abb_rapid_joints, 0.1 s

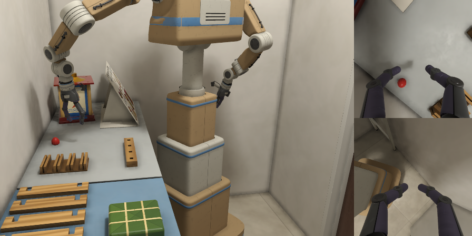R joints -44 3 10 95 -11 -27 78, 122 -333 791, 41 -1 -91, 25 -96 12, 21, tips 0 -19 146, 0 19 147. L joints -7 70 -29 81 -51 -5 95, 198 515 877, 4 -17 -98, -96 -26 0, 54, tips 0 36 146, 0 -35 146. Torso joints 708. Base. Camera -1055 1081 1341, 69 -64 -32, -68 -74 2
T_ROB_R: MoveAbsJ [-44.4,2.7,9.9,95.1,-11.0,-26.6,77.8], vmax, fine, tool0;
T_ROB_R: g_MoveTo 21.0;
T_ROB_R: Set_thumb [0.0,-19.0,146.0];
T_ROB_R: Set_index [0.0,18.7,146.5];
T_ROB_L: MoveAbsJ [-7.2,69.5,-28.6,81.2,-50.6,-5.0,95.1], vmax, fine, tool0;
T_ROB_L: g_MoveTo 53.7;
T_ROB_L: Set_thumb [0.0,35.5,145.7];
T_ROB_L: Set_index [0.0,-34.8,146.5];
Set_torso [708.4];
Set_base [0.0,0.0,0.0];

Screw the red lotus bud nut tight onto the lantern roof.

T_ROB_R: MoveAbsJ [-44.4,2.7,10.0,95.1,-11.0,-26.5,77.8], vmax, fine, tool0;
T_ROB_R: g_MoveTo 20.9;
T_ROB_R: Set_index [0.0,19.1,146.5];
T_ROB_L: MoveAbsJ [-7.3,69.5,-28.6,81.3,-50.6,-5.1,95.2], vmax, fine, tool0;
T_ROB_L: g_MoveTo 54.6;
T_ROB_L: Set_thumb [0.0,35.7,145.7];
T_ROB_L: Set_index [0.0,-35.7,146.4];
Set_base [-6.9,5.3,-4.8];
